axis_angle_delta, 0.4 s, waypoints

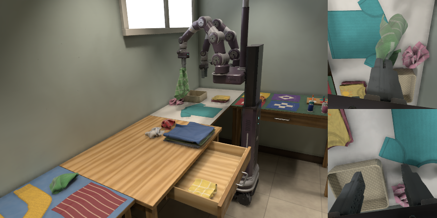R 346 -165 1076, -1 0 -100, 0 100 0, 59. L 442 73 1208, 1 -1 -100, 98 -19 1, 2. Base. Camera -496 1825 1485, 53 -78 -32, -84 -54 -7

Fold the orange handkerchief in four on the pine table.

right position: 0.1 0.0 0.0; rotation: -0.04 -0.99 -0.10 0.1
left position: 0.1 0.0 0.0; gripper: 0.0
base: -10.8 -0.4 -0.2
